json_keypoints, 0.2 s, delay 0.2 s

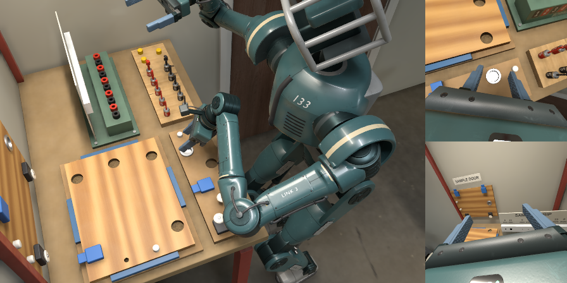R 417 -306 385, 98 21 -7, 21 -98 5, 110. L 378 -108 64, 50 -28 -82, -49 -87 -1, 56. Base. Camera 576 644 1079, -21 -56 -80, -93 36 0
{"right": {"points": [299.6, -330.6, 393.7, 402.9, -242.1, 382.2, 430.4, -369.0, 388.5]}, "left": {"points": [318.5, -74.5, 162.7, 359.4, -140.6, 63.7, 396.7, -74.8, 64.2]}, "base": [0.0, 0.0, 0.000]}

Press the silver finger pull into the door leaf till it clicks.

{"right": {"points": [299.6, -330.4, 393.7, 402.9, -242.0, 382.2, 430.5, -368.8, 388.4]}, "left": {"points": [319.1, -75.0, 158.4, 359.8, -141.2, 59.5, 397.2, -75.5, 59.8]}}
